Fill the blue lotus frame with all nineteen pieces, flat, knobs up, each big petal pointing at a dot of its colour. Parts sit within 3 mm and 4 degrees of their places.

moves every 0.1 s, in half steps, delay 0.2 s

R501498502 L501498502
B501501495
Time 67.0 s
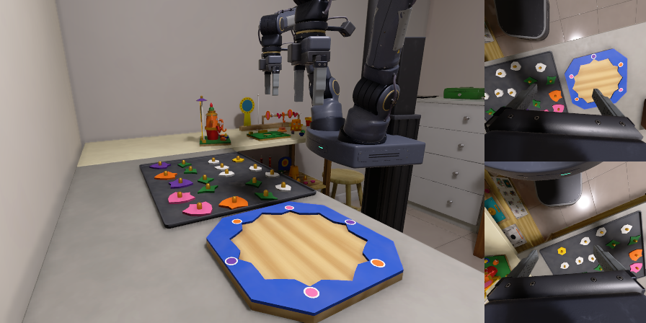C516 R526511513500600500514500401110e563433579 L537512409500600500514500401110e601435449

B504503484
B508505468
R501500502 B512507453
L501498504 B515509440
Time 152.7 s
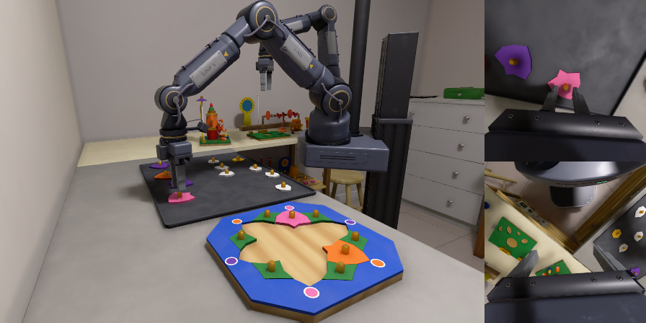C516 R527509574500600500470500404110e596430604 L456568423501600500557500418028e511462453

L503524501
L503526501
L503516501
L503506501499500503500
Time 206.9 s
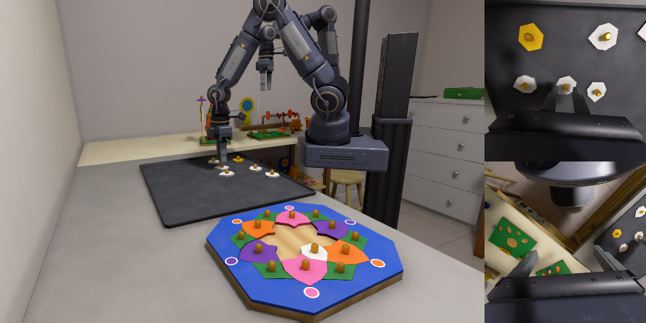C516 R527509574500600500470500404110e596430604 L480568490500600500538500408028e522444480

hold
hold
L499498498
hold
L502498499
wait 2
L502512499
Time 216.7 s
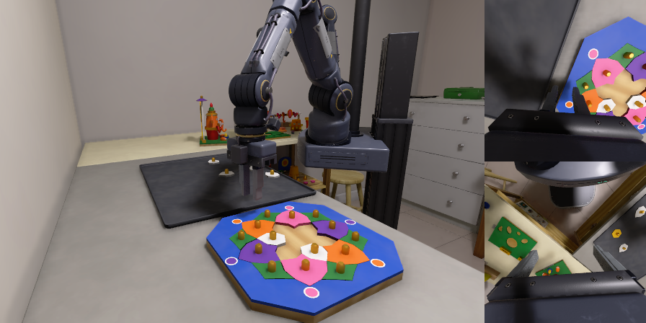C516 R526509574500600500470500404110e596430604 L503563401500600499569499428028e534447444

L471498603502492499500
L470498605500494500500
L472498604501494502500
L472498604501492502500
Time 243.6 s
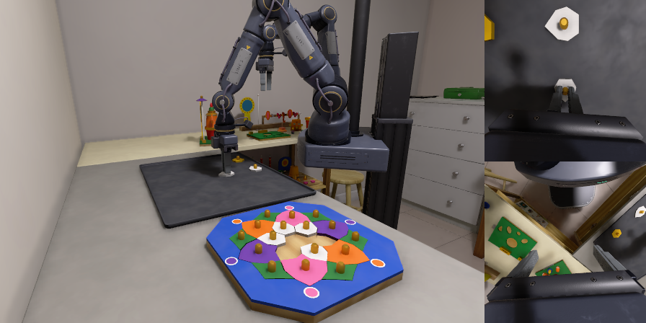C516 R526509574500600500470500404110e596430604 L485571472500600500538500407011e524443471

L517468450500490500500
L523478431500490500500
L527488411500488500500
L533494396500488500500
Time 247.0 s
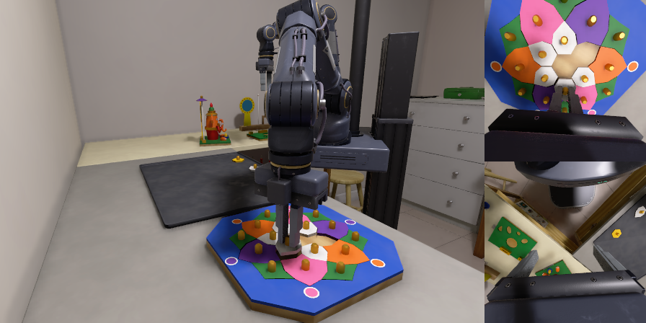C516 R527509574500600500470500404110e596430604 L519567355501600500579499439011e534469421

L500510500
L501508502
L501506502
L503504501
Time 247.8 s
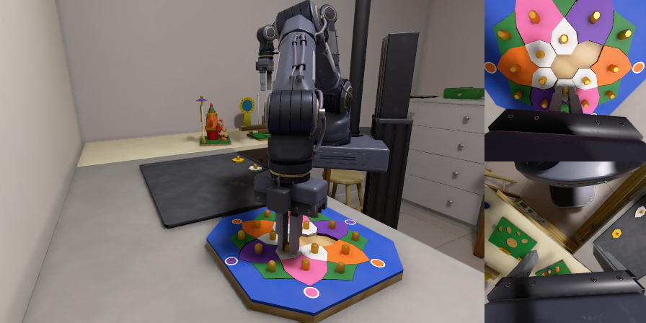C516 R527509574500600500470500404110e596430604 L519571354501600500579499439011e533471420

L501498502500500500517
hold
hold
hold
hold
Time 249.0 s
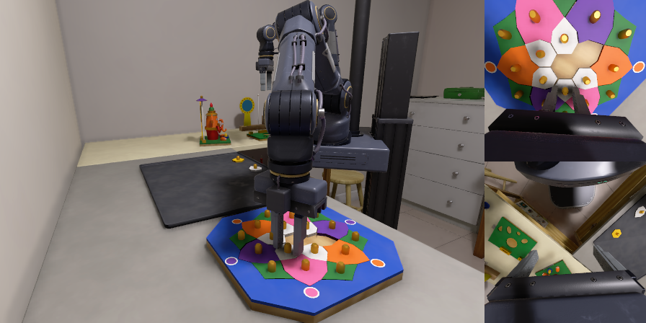C516 R527509574500600500470500404110e596430604 L519569354501600500579499439028e533470421

L498476551500488500500
L496484571500486500500
L494490590500484500500
L495494603500482500500
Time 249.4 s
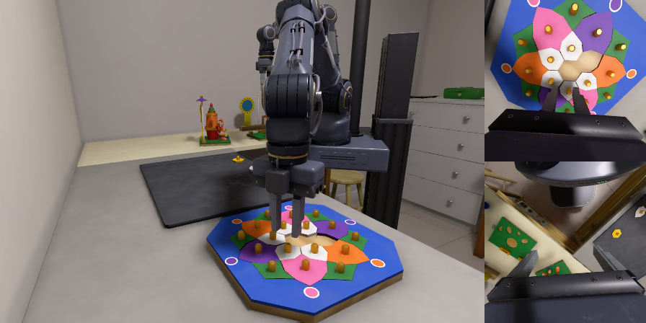C516 R527509574500600500470500404110e596430604 L518564362501600500583499445028e534461427

L495496609500482500500
L495498611500484500500
L495498611500484500500
L495498611500484500500
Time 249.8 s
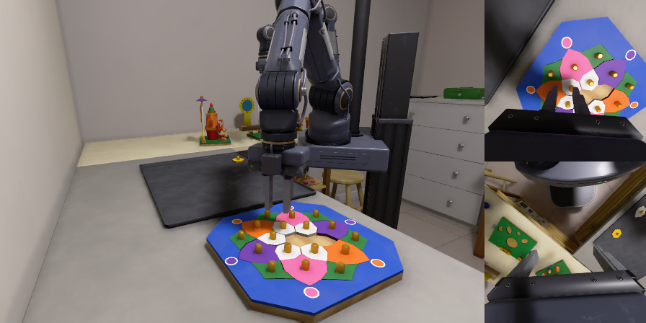C516 R527509574500600500470500404110e596430604 L517563384501600499590499456028e535449439

L493498612502484499500
L493498612502484499500
L493498612500484500500
L495498609501484502500
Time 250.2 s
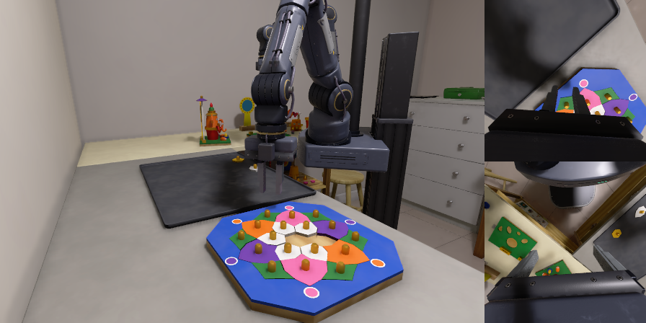C516 R526509574500600500470500404110e596430604 L515563408501600500594499467028e539441450

L495498611501484502500
L493498612502482499500
L493498610502482499500
L495498609500484500500
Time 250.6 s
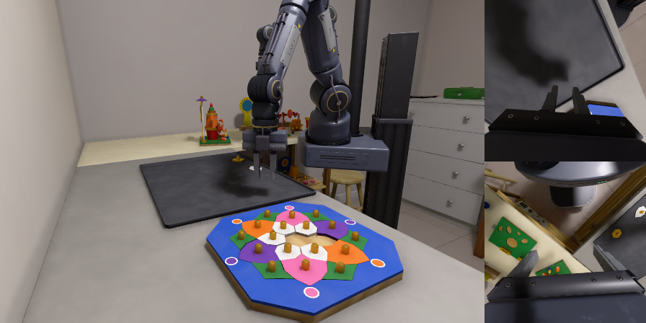C516 R527509574500600500470500404110e596430604 L514563431500600500598500478028e544436457

L495498611500484500500
L494498614500484500500
L493498610501482502500
L495498609503482501500e487494563
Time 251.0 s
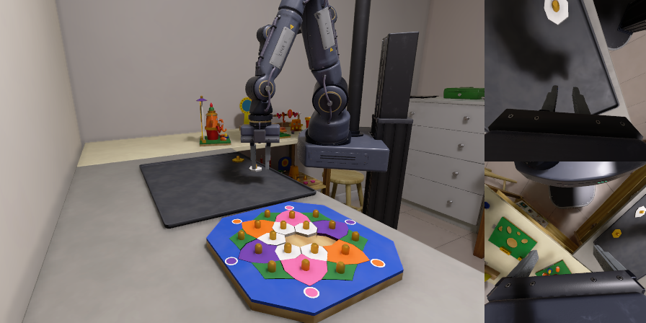C516 R527509574500600500470500404110e596430604 L512563454501600500600499490028e544433466

L495500599502484499500e484498566
L495504586500484500500e484502558
L496510565501484502500e481506544
L499516547503486501500e477508537
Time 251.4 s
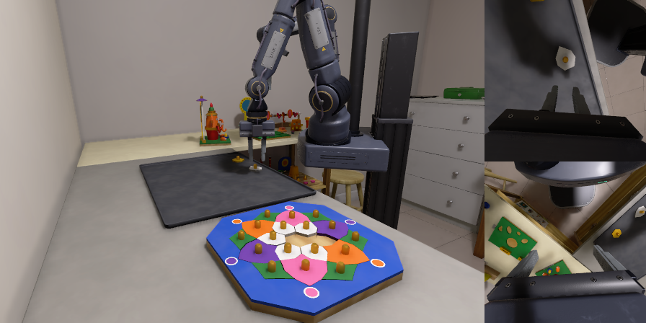C516 R527509574500600500470500404110e596430604 L511563474500600500600500501028e542432477

L499520528502492499500e474512523
L501518515502494499500e477512512
L502510506e487506504
L503502501e494502502
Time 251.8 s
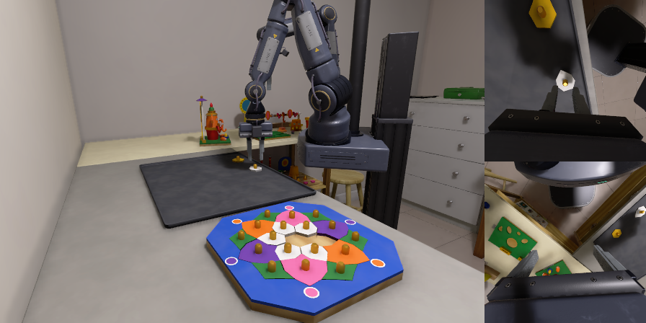C516 R527509574500600500470500404110e596430604 L510567485501600500599499511028e536435486

Le499500498
hold
hold
L500512500
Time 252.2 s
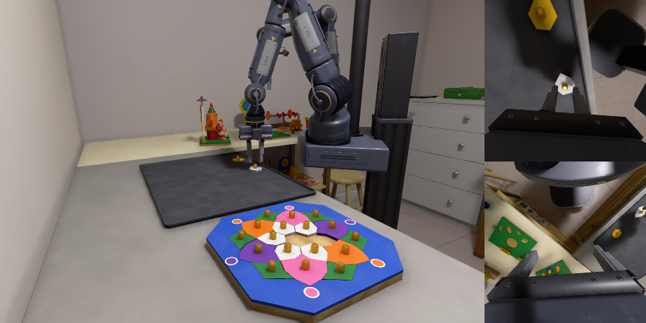C516 R527509574500600500470500404110e596430604 L510568485501600500599499512028e535435486

L501524502
L501526502
L502518499
L502508499
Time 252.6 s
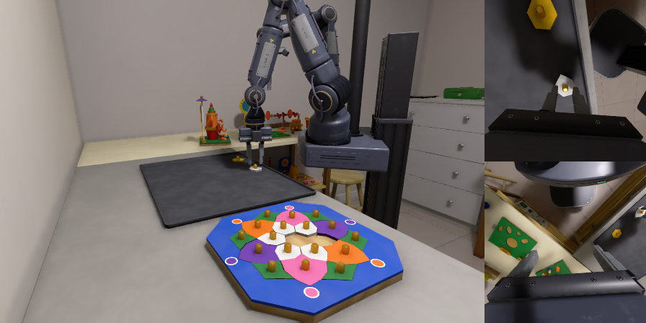C516 R526509574500600500470500404110e596430604 L510571486501600500599499512028e530438487

hold
hold
L502498499500500500472
hold
hold
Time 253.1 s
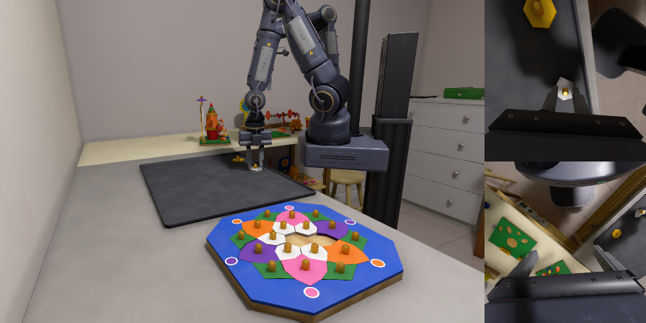C516 R527509574500600500470500404110e596430604 L510573486501600500599499512028e529438487

hold
hold
hold
hold
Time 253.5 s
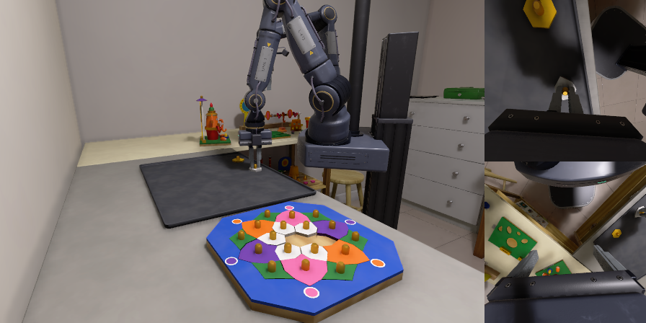C516 R527509574500600500470500404110e596430604 L510573486501600500599499512011e529438487

hold
L502482499
L501464497499502503500
L505456490499512503500
L508458478500522500500
L510470461499530498500
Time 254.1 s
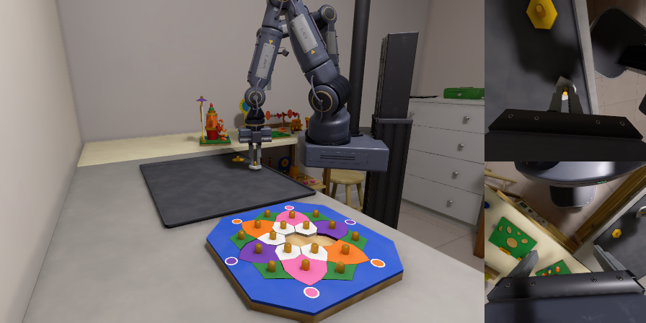C516 R527509574500600500470500404110e596430604 L510568485499600500599501510011e537434485

L513480443500536500500
L516490429500538500500
L519494418500540500500
L520496415498538501500
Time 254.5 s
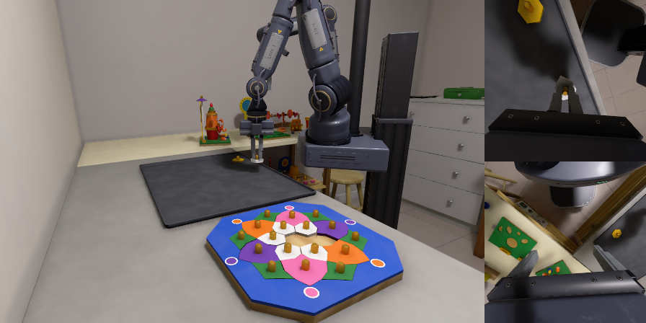C516 R527509574500600500470500404110e596430604 L512562476500600501599500487011e544432473

L521498413498538501500
L521500413498540501500
L519500413497540499500
L519498413497540499500
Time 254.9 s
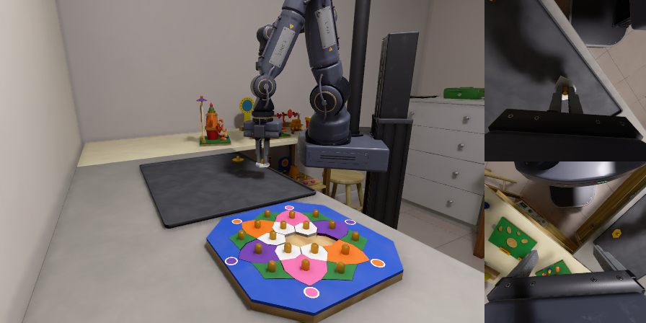C516 R527509574500600500470500404110e596430604 L516562460500600500593500463011e548432464

L519498413500540500500
L519500413500540500500
L521500413498540501500
L522498415498540501500
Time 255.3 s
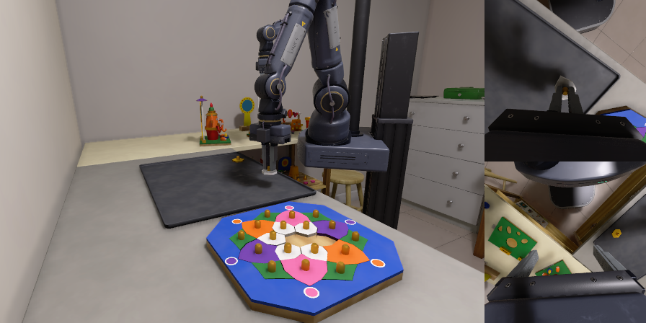C516 R527509574500600500470500404110e596430604 L520562439500600500576500435011e550434457

L521498413500540500500
L520500415500540500500
L520500415498540501500
L520498415498540501500
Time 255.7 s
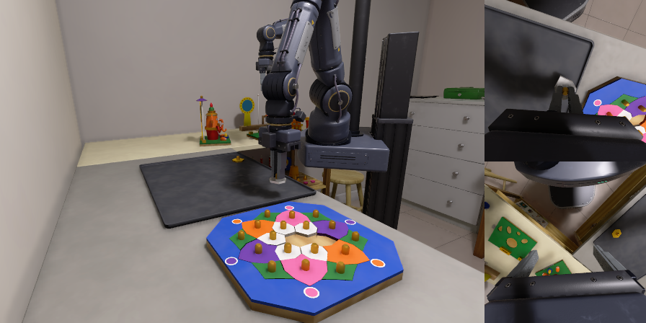C516 R527509574500600500470500404110e596430604 L524562420500600500554500416011e548437451

L520498415500540500500
L521498413500540500500
L521498413498540501500
L520498415498540501500
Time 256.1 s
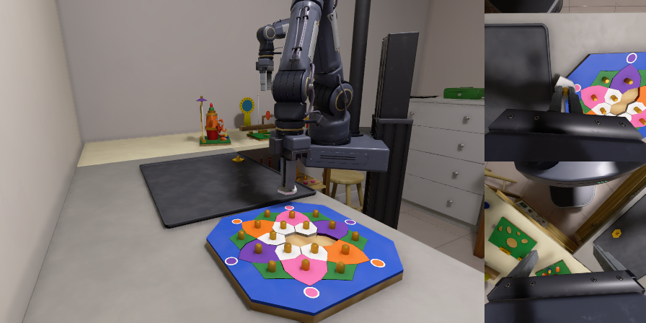C516 R527509574500600500470500404110e596430604 L527562404500600500531500405011e545440446

L520500415498540501500
L522500415498540501500
L521498417498538501500
L519500424497538499500
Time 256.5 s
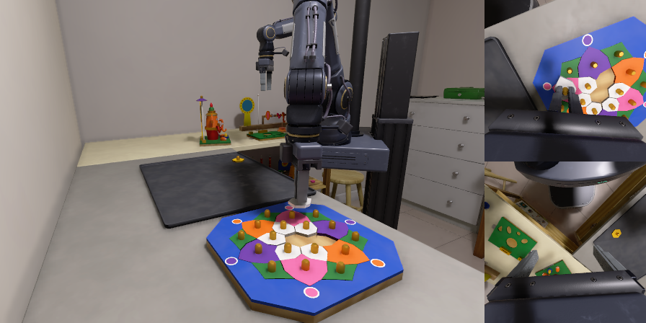C516 R527509574500600500470500404110e596430604 L531562385500600500502500400011e543446438

L515504438498538501500
L513510451500536500500
L511514465500532500500
L506518479498524501500
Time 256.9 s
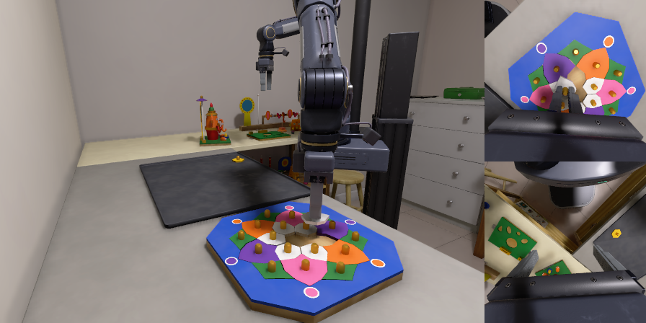C516 R527509574500600500470500404110e596430604 L535563368500600500471499404011e544455427

L505518490498514501500
L503510497498508501500
L502502499
L501498502500500500500
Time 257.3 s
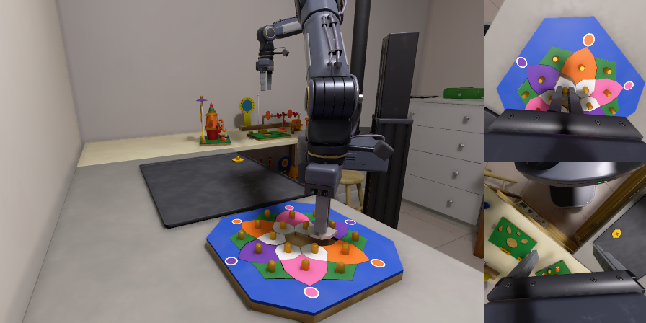C516 R527509574500600500470500404110e596430604 L536567364499600499457499410011e544458424

hold
hold
hold
L503504501
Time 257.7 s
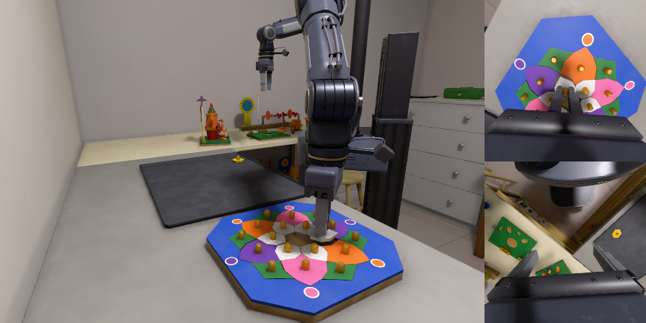C516 R527509574500600500470500404110e596430604 L536567364500600499456499410011e544458424

L503508501
L503510501502500499500
L502510499
L502508499
L501504502
